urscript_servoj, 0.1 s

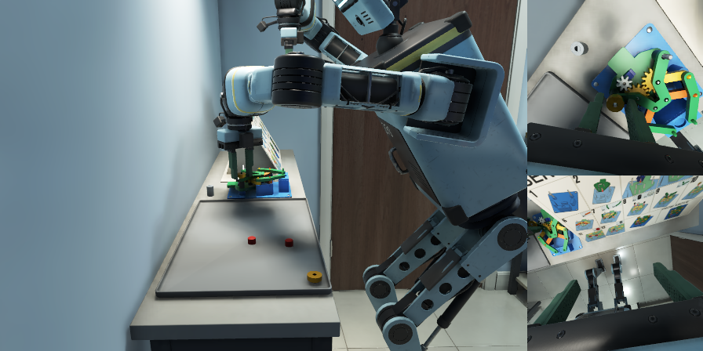R joints 159 40 -88 107 -53 105 -107, 398 -170 1145, 0 0 -100, 0 -100 0, 110. L joints 131 25 -102 93 99 -82 11, 529 96 886, 0 0 -100, -83 -56 0, 34. Torso joints 357. Base. Camera 406 1185 1181, 6 -96 -27, -100 -5 -3
servoj([2.7664, 0.6949, -1.5385, 1.8749, -0.9332, 1.8315, -1.8666]) # right
rq_move(0) # right
servoj([2.2798, 0.4308, -1.7862, 1.6306, 1.7245, -1.4233, 0.1908]) # left
rq_move(177) # left
set_torso([0.357])
set_base([0.000, 0.000, 0.0000])

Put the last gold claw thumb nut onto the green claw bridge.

servoj([2.2822, 0.4312, -1.7838, 1.6305, 1.7266, -1.4263, 0.1887]) # left
set_base([0.000, 0.000, -0.0003])
